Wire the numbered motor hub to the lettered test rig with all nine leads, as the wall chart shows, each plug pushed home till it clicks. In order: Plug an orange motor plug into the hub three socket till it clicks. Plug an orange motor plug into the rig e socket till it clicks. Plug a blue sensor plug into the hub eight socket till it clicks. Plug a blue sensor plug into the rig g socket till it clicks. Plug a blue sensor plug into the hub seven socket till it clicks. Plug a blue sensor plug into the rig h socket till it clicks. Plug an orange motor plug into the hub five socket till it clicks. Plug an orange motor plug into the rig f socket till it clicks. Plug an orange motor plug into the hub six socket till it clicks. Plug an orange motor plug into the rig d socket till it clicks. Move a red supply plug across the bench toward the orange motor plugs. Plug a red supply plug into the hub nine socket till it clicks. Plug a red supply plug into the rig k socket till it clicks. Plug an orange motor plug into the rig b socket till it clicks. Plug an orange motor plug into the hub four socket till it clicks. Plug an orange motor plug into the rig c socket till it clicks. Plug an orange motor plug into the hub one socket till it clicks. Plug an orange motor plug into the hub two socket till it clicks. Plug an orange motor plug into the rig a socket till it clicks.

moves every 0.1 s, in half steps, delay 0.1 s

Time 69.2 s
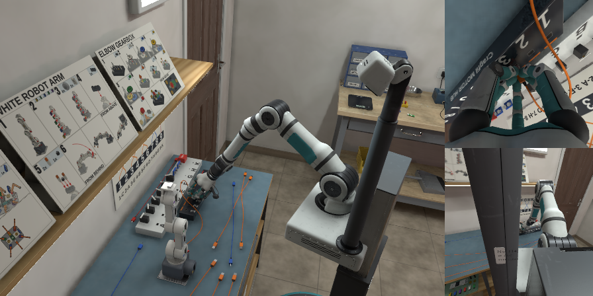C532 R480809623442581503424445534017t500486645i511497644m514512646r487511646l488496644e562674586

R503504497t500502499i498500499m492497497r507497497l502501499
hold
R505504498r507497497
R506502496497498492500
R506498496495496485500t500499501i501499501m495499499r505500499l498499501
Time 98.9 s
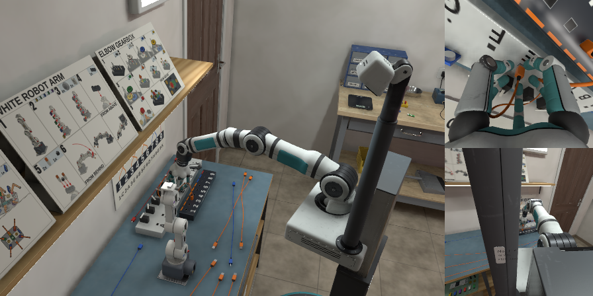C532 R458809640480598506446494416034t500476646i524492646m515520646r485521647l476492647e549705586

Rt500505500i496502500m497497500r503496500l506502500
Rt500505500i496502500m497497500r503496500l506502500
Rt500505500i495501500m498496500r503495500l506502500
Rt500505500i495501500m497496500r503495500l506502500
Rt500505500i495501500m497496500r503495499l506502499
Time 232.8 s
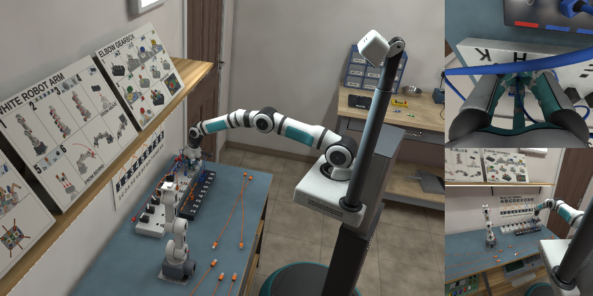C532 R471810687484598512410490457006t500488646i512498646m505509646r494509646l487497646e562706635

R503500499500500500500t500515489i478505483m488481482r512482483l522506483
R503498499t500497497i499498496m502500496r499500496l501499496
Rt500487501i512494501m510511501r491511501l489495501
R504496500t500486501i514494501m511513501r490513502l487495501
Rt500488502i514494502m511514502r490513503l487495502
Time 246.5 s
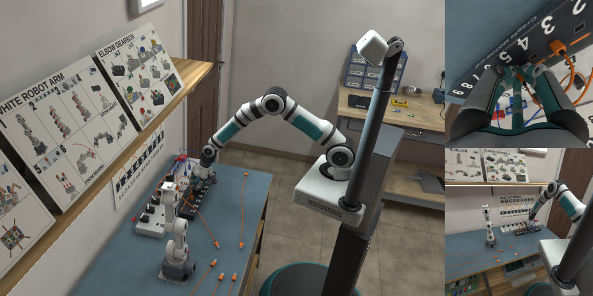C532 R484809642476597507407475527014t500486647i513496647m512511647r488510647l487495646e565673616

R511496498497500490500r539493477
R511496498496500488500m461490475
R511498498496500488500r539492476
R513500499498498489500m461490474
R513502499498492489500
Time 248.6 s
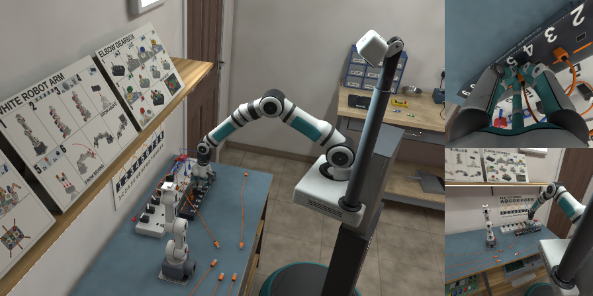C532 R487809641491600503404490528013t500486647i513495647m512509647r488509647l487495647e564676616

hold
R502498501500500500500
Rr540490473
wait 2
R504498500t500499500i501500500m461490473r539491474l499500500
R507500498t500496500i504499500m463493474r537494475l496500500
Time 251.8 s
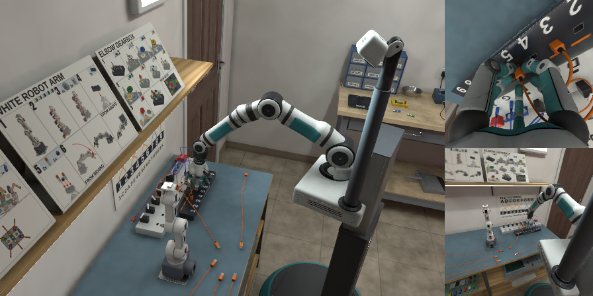C532 R483808642492600502404491528039t500481646i519494647m518525646r481526646l481494647e562679617

Rt500504500i495501500l505501500
Rt500504500i495502500l505501500
Rt500504500i499501500l505501500
Rt500504500l505502500
Rt500505500l501500499
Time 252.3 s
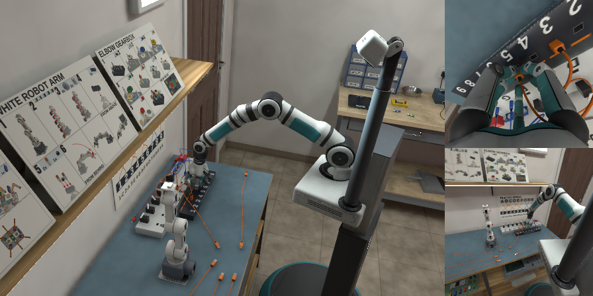C532 R483808642492600502404491528035t500487647i516495647m518525646r481526646l487496648e562679617

Rt500504498i491503496m496495499r504494498l508503496
Rt500515490i476507485m487482490r514481490l523507484
Rt500524482i464511473m480472480r521471480l534510472
Rt500525481i462510468m481473478r520473478l537509467
Rt500522483i463509469m485479483r514481484l537508468
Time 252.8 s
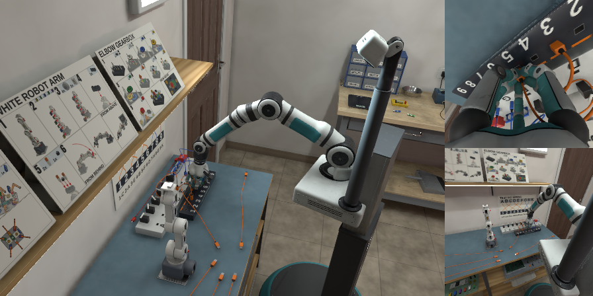C532 R483809642492600502404492528012t500492644i513499646m510515641r490513640l489500646e562679617

R499496502
R502496501
hold
hold
hold
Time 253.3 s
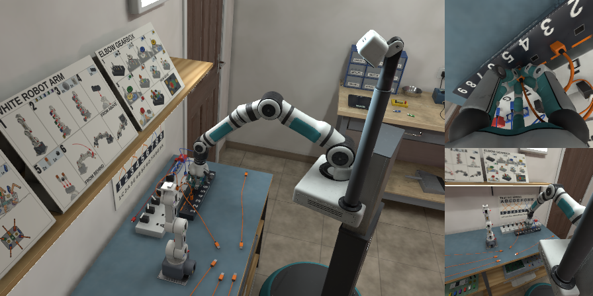C532 R484809642492600502404492528011t500492644i513499646m509515641r490512640l489500646e562679617

hold
hold
hold
R499498502
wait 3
R500500500
R502504501
R502506501
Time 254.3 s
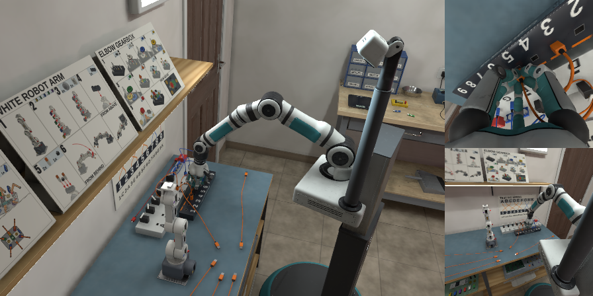C532 R484809642492600502404492528011t500492644i513499646m509515641r490512640l489500646e562679617

R504510501
R504514500500500500500
R504516500
R504518500
R504520500
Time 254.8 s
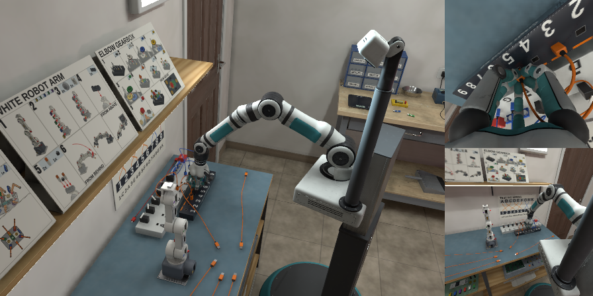C532 R484810642492600503404491528010t500493644i514499646m508515641r490512640l490500645e562680617

R504520501
R504518501
R503514499
hold
hold
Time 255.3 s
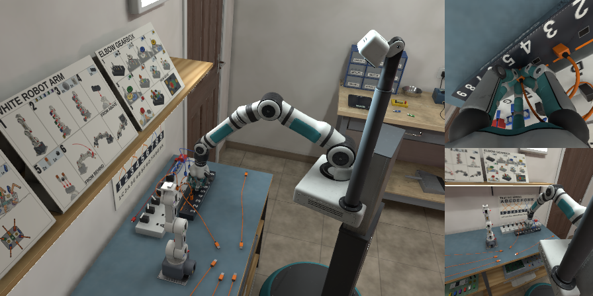C532 R484811642491600503404491528010t500493644i513499646m508515641r490512640l489500645e562680617

R502506501500500500500t500519485i466508472m489481486r512484487l533506472
R502500501t500506494i480503486m495490495r506492496l518502486
R502498501t500489501i501496498m504501503r498504504l496495498
Rt500482503i511493501m507506506r495509507l486492501
Rt500482503i512494501m509508506r494510507l485492501
R504496500t500489502i512495501l487494502
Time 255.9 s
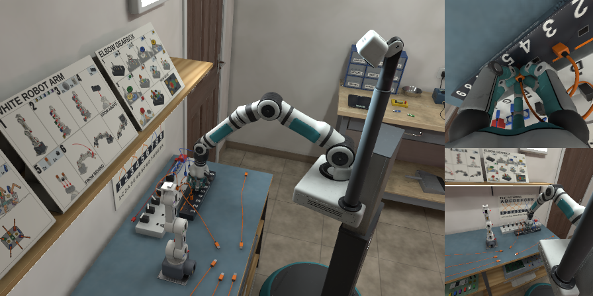C532 R484811642492600502404491528030t500477646i521494646m513519646r486519646l480494645e562680617

Rt500497501i505498501m502503501r498502501l495498501
R504496501i501500500
R504494501t500501500
R502492501l501501500
R502488501i499500500
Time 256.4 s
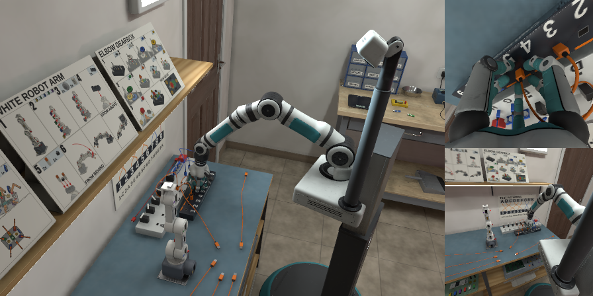C532 R484810642492600503404491528036t500474647i525492646m515522647r484521647l475491646e562679617

R502480501t500498500i501499500m501501500r499502500l499500500
R503472499t500494500i505498500m503504500r497505500l495498500
R505462498
R521448495m503504500
R538436491
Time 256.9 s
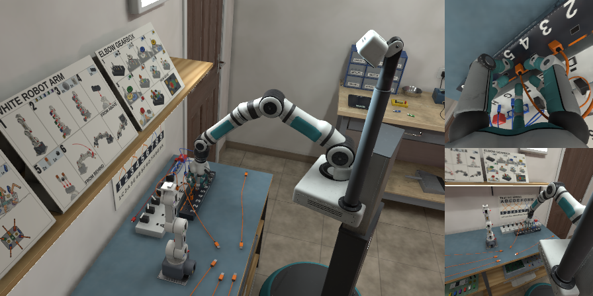C532 R486801641491600503404491528046t500468647i530490646m518525647r482525647l471490646e566673616

R547432488
R547430488
R547430488
R547432488
R548432486
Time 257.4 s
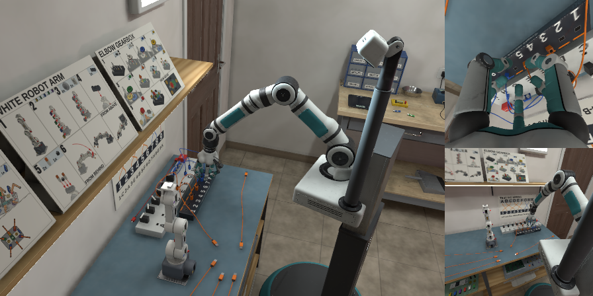C532 R498783638491600503405491528048t500468646i530490646m519526647r481526647l470490646e579655612

R548432486
R547432488
R545436489
R528460494
hold
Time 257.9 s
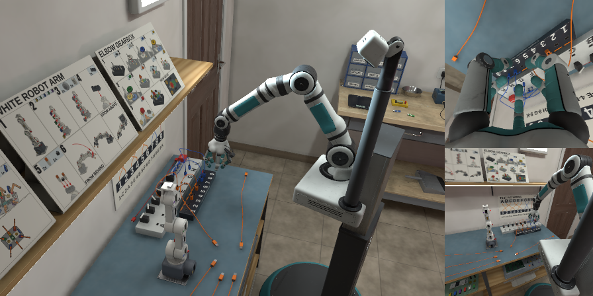C532 R509767635491600503405491528048t500468646i530490646m519526647r481526647l470490646e592643608

hold
hold
R504498500
R503502493498502499500t500501500i498501500m498498499r502497499l502501500
R499510480494506498500t500505498i493502498m495494497r505493497l506502498
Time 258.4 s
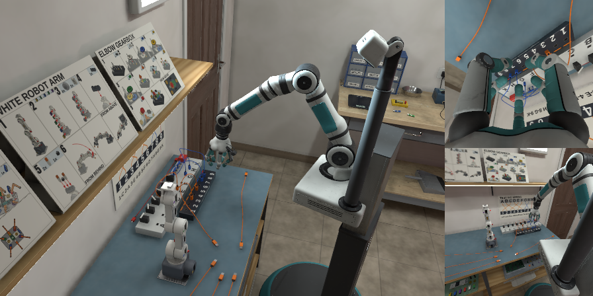C532 R509767635492600502405491528048t500468646i530490646m519526647r481526647l470490646e592644608

R497520464490512494500t500501499i499501499m499498499r502498499l501501499
R497528447487516489500t500500501i501500501m501500501r499502501l499500501
R496532434484520485500t500498501i503499501l497499501
R497534424482522485500t500499501m501502501
R501534419481522484500r499501500
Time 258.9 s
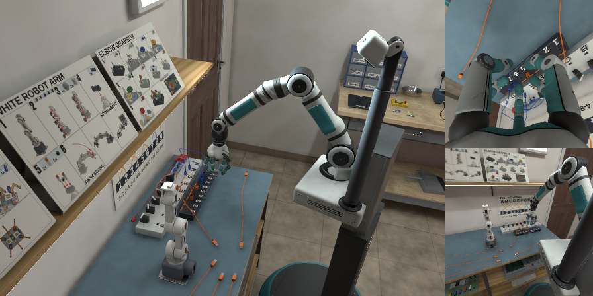C532 R508774621501600492409504542045t500469647i529491646m518524647r482525647l471491646e584649606

R502532417479522481500
R501532415481524482500
R501532415481524482500
R503532415481524482500
R505532416482524480500
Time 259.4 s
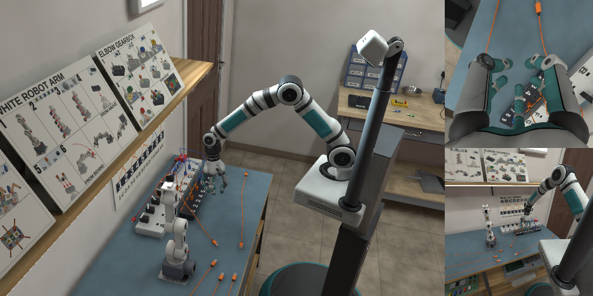C532 R508784597514595473424528558046t500469647i529491646m518525646r482525647l471490646e574657602

R505532416482522480500
R504534418482522480500
R503536420482524480500
R503540420482524480500
R504546422482524480500
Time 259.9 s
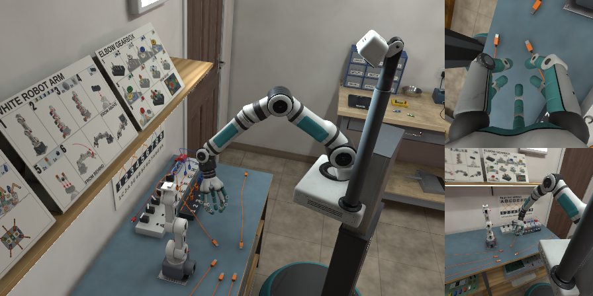C532 R508794573524586455445551567046t500469647i529491646m518525646r482525647l471490646e564669597

R505550427482524480500
R505554438486520482500
R505558453489516485500
R503554469491512490500
R503542486495508496500
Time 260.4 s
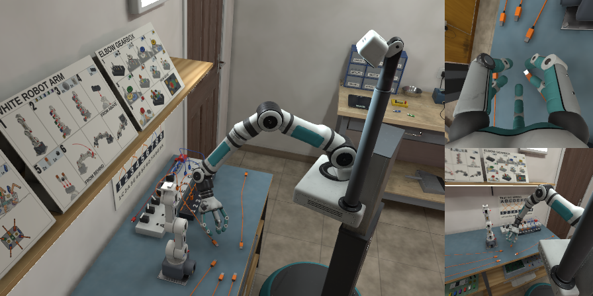C532 R509808556529574439468567567046t500469647i529491646m518525646r482525647l471490646e556685593

R504526495
hold
hold
hold
hold
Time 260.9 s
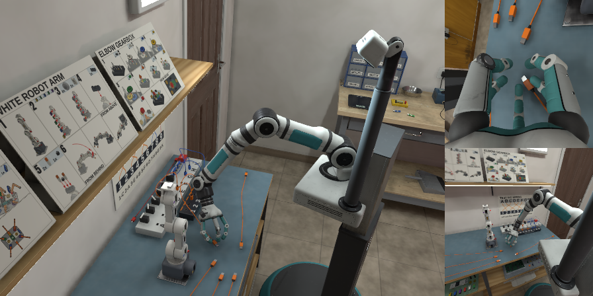C532 R509813554528573438471568567046t500469647i529491646m518525646r482525647l471490646e555687593

hold
R501498503
hold
hold
R504498501
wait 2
R502500505500494500500
R501502509500486500500
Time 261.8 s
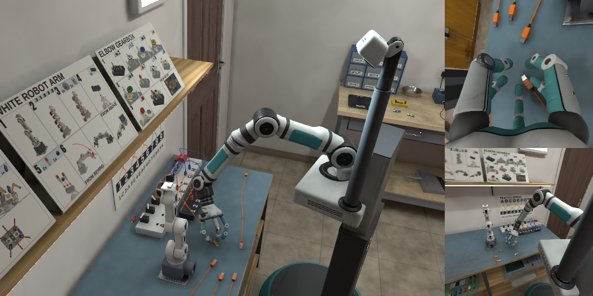C532 R509813555528573438470568567046t500469647i529491646m518525646r482525647l471490646e555688593

R500508511499482502500
R500512511499482502500
R503518508500488500500
R503522503500494500500t500502500i499500500m499499500r501499500l501500500
R501518503t500505500i496501500m497496500r503496500l504502500
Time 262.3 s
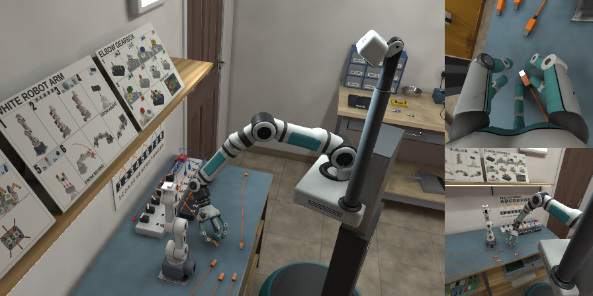C532 R509817557536573442461568562046t500469647i529491646m518525646r482525647l471490646e553694593

R500508504t500509500i492503500m495493500r505493500l508503500
R500504504t500510500i490503500m494492500r506492500l510503500
R501502503t500511500i489504500m493491500r507491500l511503500
R501502503t500505500i490503500m499500500r501500500l510503500
R500502504t500505500i495502500m501502499r500503499l505502500
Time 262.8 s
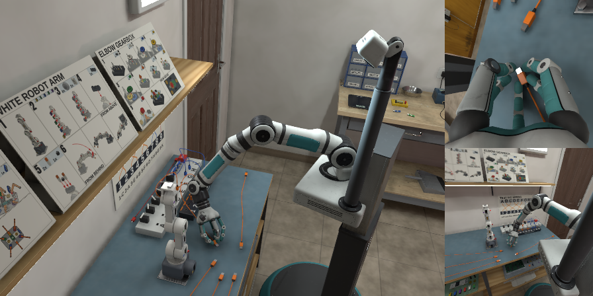C532 R509820558536573442461568562024t500482647i519494647m514516648r486516648l481494647e552696594

Rt500501499i499500499m496498498r504498498l501501499
R500500504t500504498i496501497m493494497r507494497l504501497
R499502504t500504497i494502496m492492497r508492497l505502496
R499502504t500504498
R501500503i497501498
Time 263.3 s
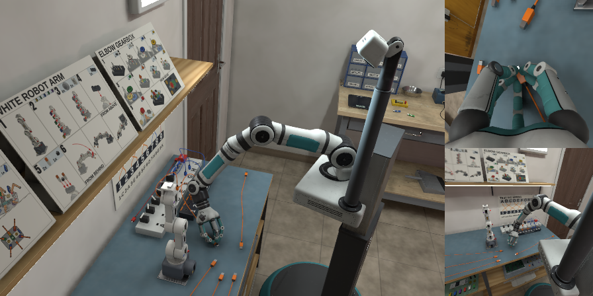C532 R508821559536573442461568562015t500487644i511496644m513511646r487511646l488496644e552697594

R501500503
Rt500499501i502499501m495500499r505500499l498499501
R502496501
R504484501
R504472501t500502499i498501499m492497497r507497497l503501499
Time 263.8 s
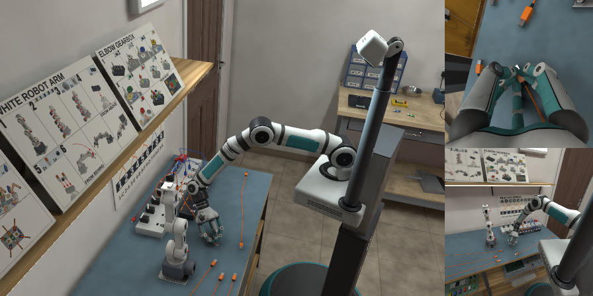C532 R508821559536573442461568562016t500487645i512496644m514511646r487511646l487496644e552697594

R502460501l503501499
R502456501
R502460501m493498497
R502470501t500499501i501500501m495501499r506500499l498499501
R502484501
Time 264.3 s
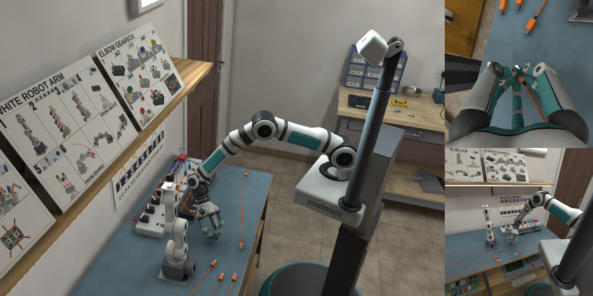C532 R508811560536573442461568562015t500488645i511496644m513510646r486511646l489496644e554689594

Rt500499500
Rt500502498i497501498m493497496r508497496l502501498
Rl503501498
R502494501
R501480503t500499501i502499501m494500499r505500499l499500501
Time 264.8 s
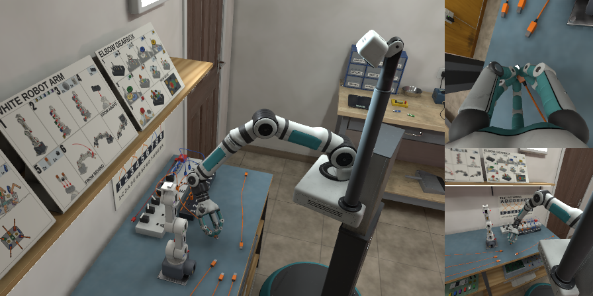C532 R508810560536573442461568562014t500488644i511497644m514511645r487510645l489496643e554689594

R498462510503498503500i502499501
R491444524505494508500m494500499
R484432541510490513500t500501499i499500499m493498497r506498497l501500499
R476428555513486516500t500502499i497501499m492497497r507497497l502501499
R471426564514484518500
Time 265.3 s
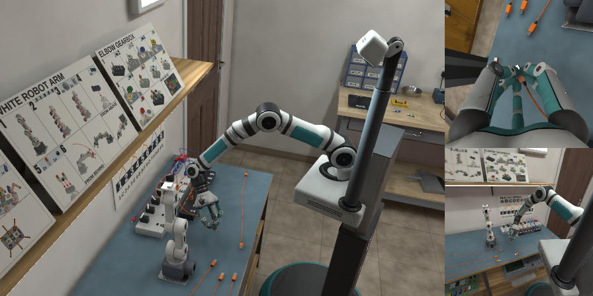C532 R505797566534579448453562563016t500487645i512496644m514511646r487511646l488496644e559677596

R468430571515482521500i498501499
R467434573517482522500t500499501i501499501m495500499r505500499l499499501
R468438578520484521500
R468442578519484522500t500499500
R467448579518484524500t500502498i498501498m493497496r508497496l502501498
